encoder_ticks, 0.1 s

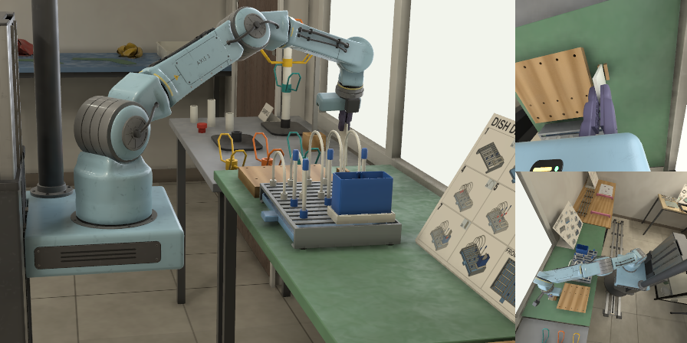R joints -41 62 -29 50 22 80 78, 662 402 117, 2 30 -95, 100 0 3, 3. Torso joints 480. Base. Camera -33 -1624 538, 22 94 -25, 98 -22 2
1586,2759,1713,2614,2302,2953,2940,3,480,0,0,2048

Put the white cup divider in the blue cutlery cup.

1587,2756,1713,2610,2298,2959,2941,0,480,0,0,2048
